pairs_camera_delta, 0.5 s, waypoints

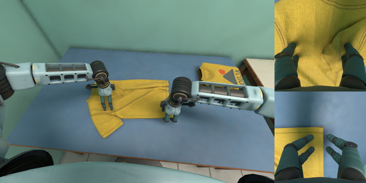R 154 115 586, 0 55 83, -2 83 -55, 30, tips 18 -23 131, 19 23 131, -19 23 131, -19 -23 131. L -162 37 666, 0 55 83, -4 -83 55, 112, tips 18 66 131, 19 -66 131, -19 -66 131, -19 66 131. Base. Head 6 56. Camera 590, 0 -56 -83

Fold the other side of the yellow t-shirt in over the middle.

R: position x=+3 y=+10 z=+23 rotation rx=-0.2 ry=-0.9 rz=-1.3 grip=+1 thumb thumb_x=+0 thumb_y=+0 thumb_z=+0 index index_x=+0 index_y=+0 index_z=+0 middle middle_x=+0 middle_y=+1 middle_z=+0 ring ring_x=+0 ring_y=-1 ring_z=+0 | L: position x=+0 y=+1 z=+1 rotation rx=-0.5 ry=+0.1 rz=+0.0 grip=-1 thumb thumb_x=+0 thumb_y=-1 thumb_z=+0 index index_x=+0 index_y=-1 index_z=+0 middle middle_x=+0 middle_y=+0 middle_z=+0 ring ring_x=+0 ring_y=-1 ring_z=+1
